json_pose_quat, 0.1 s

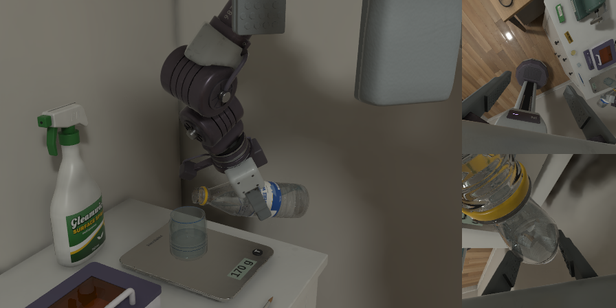R 252 -628 87, -44 -33 -84, 8 -94 33, 59. L 446 -5 483, 0 0 -100, 0 -100 0, 104. Camera 522 165 508, -25 -90 -37, -96 27 0
{"right": {"position": [0.252, -0.628, 0.087], "rotation": [0.172, 0.958, 0.000, -0.228], "gripper": 0.059}, "left": {"position": [0.446, -0.005, 0.483], "rotation": [0.001, -1.000, 0.000, 0.001], "gripper": 0.104}}

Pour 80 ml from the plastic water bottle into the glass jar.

{"right": {"position": [0.252, -0.628, 0.089], "rotation": [0.173, 0.958, 0.000, -0.229], "gripper": 0.051}, "left": {"position": [0.446, -0.005, 0.484], "rotation": [0.001, -1.000, 0.000, 0.000]}}
